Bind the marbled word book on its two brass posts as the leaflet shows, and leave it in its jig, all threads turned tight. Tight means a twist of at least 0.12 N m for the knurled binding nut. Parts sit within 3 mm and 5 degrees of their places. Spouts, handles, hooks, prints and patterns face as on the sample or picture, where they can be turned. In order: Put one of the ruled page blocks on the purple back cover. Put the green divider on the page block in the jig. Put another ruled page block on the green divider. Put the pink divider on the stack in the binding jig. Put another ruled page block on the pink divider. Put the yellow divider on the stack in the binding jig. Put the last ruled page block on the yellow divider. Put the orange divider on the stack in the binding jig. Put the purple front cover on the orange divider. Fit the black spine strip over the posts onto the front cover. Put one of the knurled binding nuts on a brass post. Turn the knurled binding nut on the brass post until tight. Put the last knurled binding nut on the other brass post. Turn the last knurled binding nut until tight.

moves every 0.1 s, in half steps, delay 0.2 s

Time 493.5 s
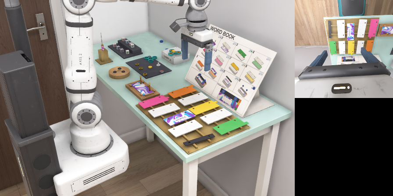C531 R538637537500600500444500583110e447569524

hold
B497500500
B490500501
B481500502
B471500503
B463500504
B456500506
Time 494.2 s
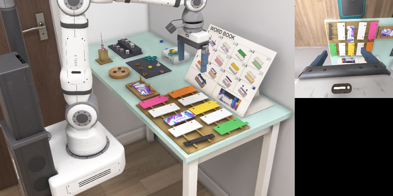C531 R531637533500600500444500583110e440569519

B451499508
B448499509
B447499508
B448500507
B451500507
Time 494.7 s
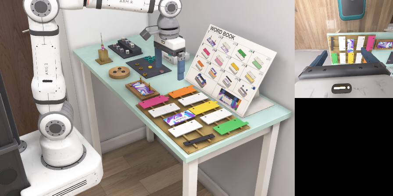C531 R509637520500600500443500582110e419569505

B455499507
B462499507
B471499505
B480499503
B490499502
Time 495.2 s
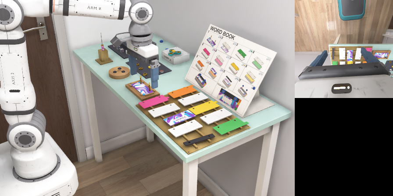C531 R490636508500600500442500581110e400569493

B497499503
B500499508
B501499517
B502499526
R500500502 B502499536
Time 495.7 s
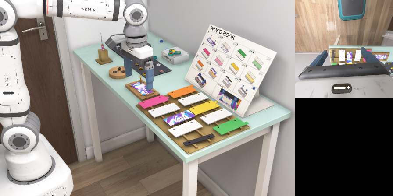C531 R488636509500600500441500580110e398569491

B502499546
B503499556
R500500502 B503500564
B503500573
B504500581
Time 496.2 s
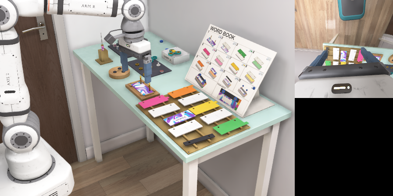C531 R485637522500600500432500573110e398569494

B505501588
B505500596
B505501601
R499500502 B506503606
B505502610
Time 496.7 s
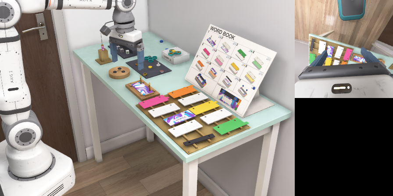C531 R473636549500600500416500554110e396569499

B504503614
R500498497 B506506614
B506505617
R501500496500498500500 B504503617
B508509609
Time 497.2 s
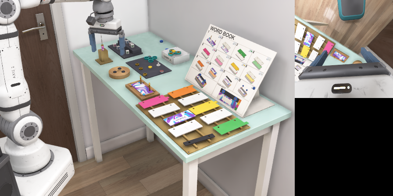C531 R452637574500600499404500527110e393569504

B506506603
B503504602
B505510594
B502509592
B501507594
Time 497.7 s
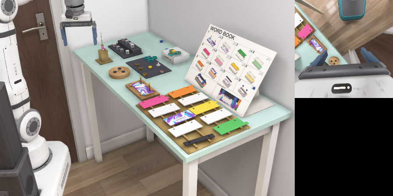C531 R419637596501600500400500494110e386569511

B503513587
B502511579
B500509577
B502514569
B500512561
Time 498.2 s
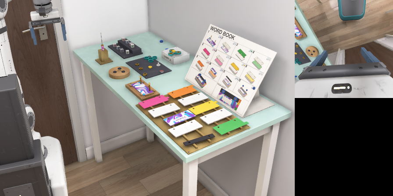C531 R391636604500600500406500466110e380569513

B499511558
R510498498 B500515551
B499514545
R506500500500502500500 B498513541
R504498498 B500515533
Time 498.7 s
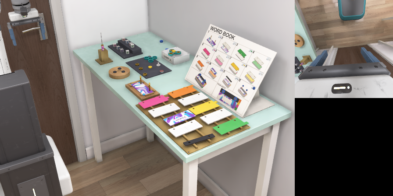C531 R369637605500600500414500450110e377569514

B499515527
B499515519
B500515510
R500500502 B502516501
B505515490
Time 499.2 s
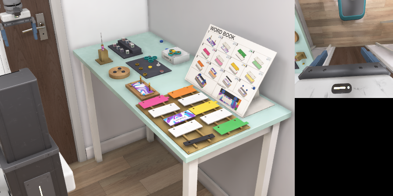C531 R363636605501600500416500446110e375569514

B510515477
B514515462
B517514444
R502500500 B521513427
R502500500 B524512412
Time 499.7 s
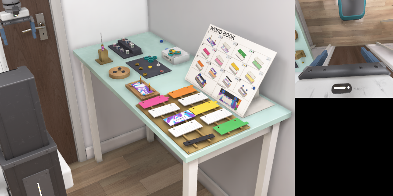C531 R362636610501600500415500448110e372569519

R502502502 B527511399
B530509388
R502500500500502500500 B533507379
B534506373
B535504366
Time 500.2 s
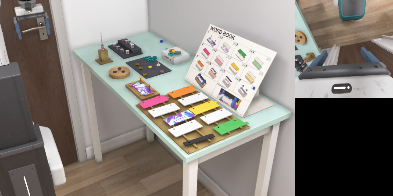C531 R378637625500600500406500465110e370569534

R501498496 B538500360
B538499360
B537500360
B539494365
B541491373
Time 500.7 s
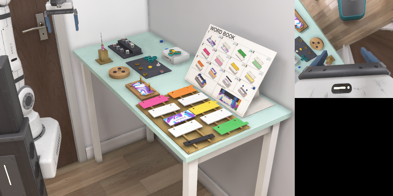C531 R407636636501600500400501497110e372569553

R502502504 B538494377
B540489386
B540486401
B535492411
R482490493 B535488422
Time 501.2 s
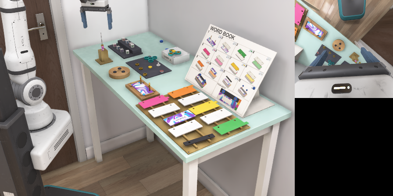C531 R449638638499600499406500534110e382569572

B534483439
B529487443
R484492499501498498500 B526485449
B524482457
B519483458
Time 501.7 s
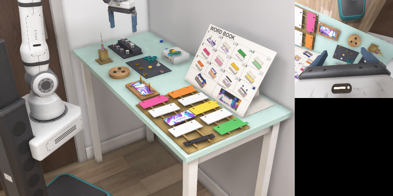C531 R472636632500600500418500557110e394569586

R492494498 B516482464
B512481473
B508481481
R496498500 B505480490
B501479498
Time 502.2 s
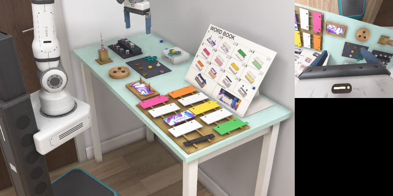C531 R486637627500600500426500567110e401569592

hold
hold
R499500502
hold
hold
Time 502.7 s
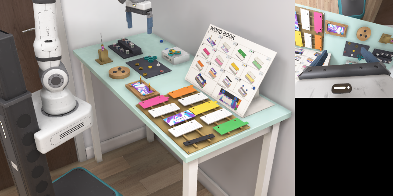C531 R487637627500600500426500568110e402569593

hold
hold
R506512481500500500497 B500500500
R512524460500502500491
R522542435500504500500
R524554408500508500493
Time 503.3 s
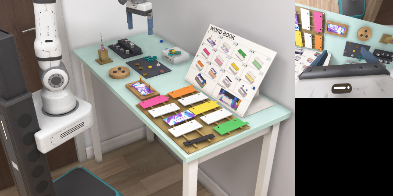C531 R489639624500600500427500568101e403569593

R527562395500514500500
R532566394500518500493
R531566392498520499500
R530568389498520499493
R532568390498520499500
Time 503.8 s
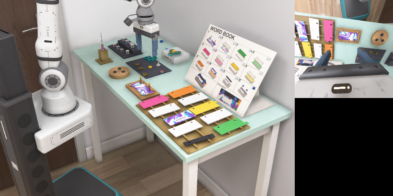C531 R496656597499600500436499577087e408570591

R531568392498520499494
R530572394498518499500
R530576398498518499493
R527580407498514499500
R523580423499510497500
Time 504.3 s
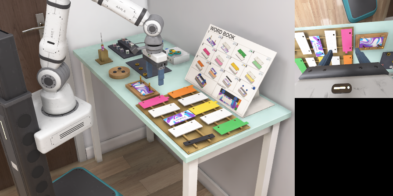C531 R504677566499600500452499588067e424573584

R515568452
R506552479498502499500
R501528496
R500508500500502500497
hold
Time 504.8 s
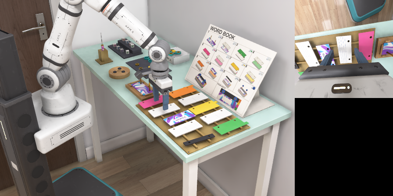C531 R507691557500600500455500589067e435578578

R500498500500500500500
hold
hold
R497516501500498500497
R497532503500498500496
R497536503
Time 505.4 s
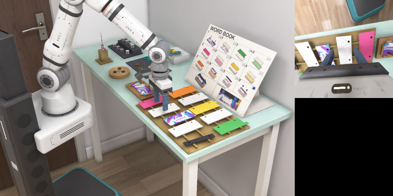C531 R507691557500600500455500589061e436578578

R497528501
R500516500
hold
hold
R500500500500500500497
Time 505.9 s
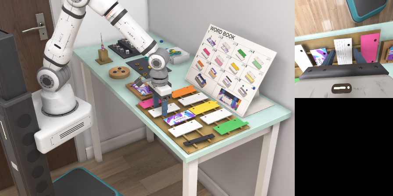C531 R506698557500600500454500589060e439580577

hold
hold
R500498500500500500497
hold
R500500500500500500497
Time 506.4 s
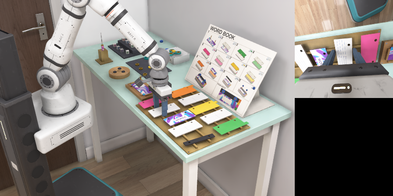C531 R506698557500600500454500589054e439580577

hold
hold
hold
hold
R499478502
R499454504500502500500
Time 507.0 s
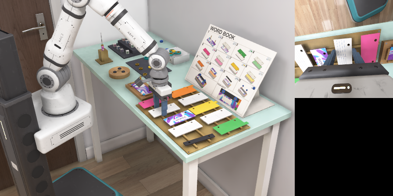C531 R506698557500600500454500589053e439580577

R493430517500518500500
R487422533500534500500
R479438552500550500500
R475464563500558500500
R473486567502562501500
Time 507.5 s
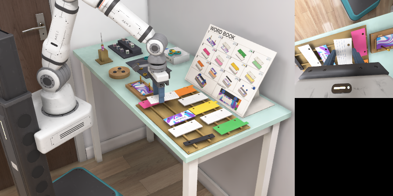C531 R503682564500600500476500597053e427574582

R473496567502564501500
R473500567500564500500
R472502569500564500500
R472502569502564501500
R473500567502564501500
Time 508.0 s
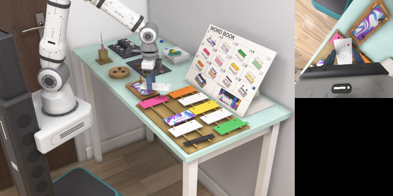C531 R496680582500600499534501594053e419572588

R473500567502564501500
R470500570500562500500
R468506580500554500500
R466512583502544501500
R475522561502528501500
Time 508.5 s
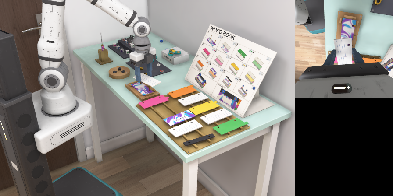C531 R488681602500600499579500561053e413570592

R485530533
R495522513
hold
hold
hold
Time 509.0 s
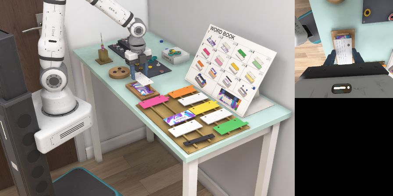C531 R484686611500600500586500551053e414571594

R500504500
R500510500
R500512500
R500514500
R500520500
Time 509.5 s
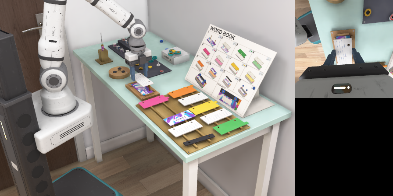C531 R485688611500600500586500551053e415571595

R500524500
R500526500
R500526500
R500522500
R500518500
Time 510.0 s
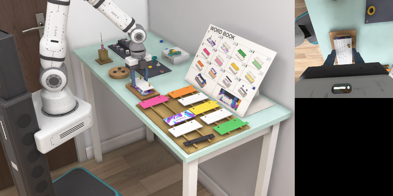C531 R485694611500600500586500551053e420572596

R500514500
R500512500500500500507
hold
hold
hold
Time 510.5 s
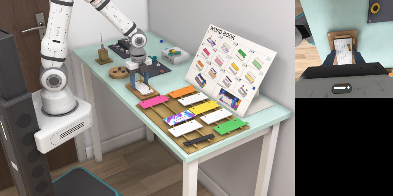C531 R485698611500600500586500551060e422573596

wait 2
R500478500
R504456495
R522438479
R545436458500496500500
R569458435500486500500
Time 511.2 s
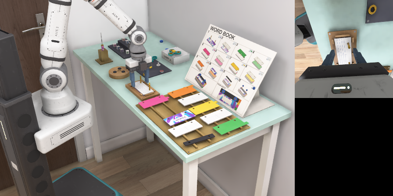C531 R485691610500600500586500551060e418571595

R584484420500474500500
R592502412500460500500
R592508412498448499500
R592510412498440499500
R593512413498436499503
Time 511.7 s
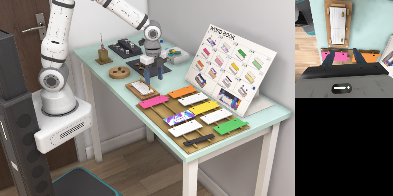C531 R506684591500600501572500569060e431575589

R591514414499436497500
R591514414499436497500
R591512414498436499500
R591514414498436499500
R591514414501438498500
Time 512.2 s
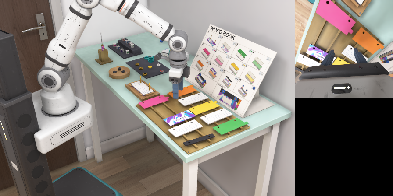C531 R533687565500600500515500599063e452587580

R591514414501438498500
R591514414498442499500
R590514416498448499503
R587512419499462497500
R579512426499474497500
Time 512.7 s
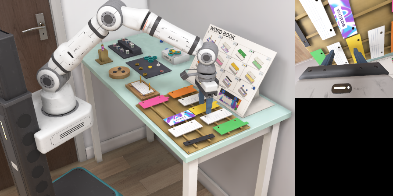C531 R554690544499600500466499594063e472608567

R562510443498486499500
R541508463
R520502482
hold
hold
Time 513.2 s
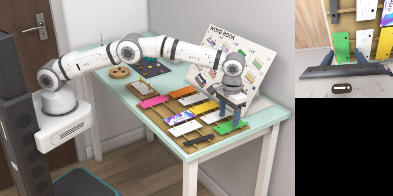C531 R571692528500600500451500587066e484633559

hold
R499514502500498500497
R499526504500498500496
R499528502500498500500
R500520500501500498497
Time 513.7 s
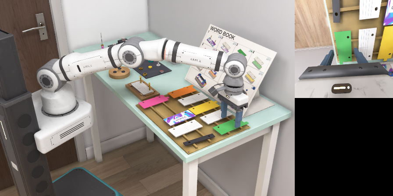C531 R571695528500600500450500587062e484633559

R500512500
R500504500500500500500
hold
R500498500500500500497
R500498500500500500496
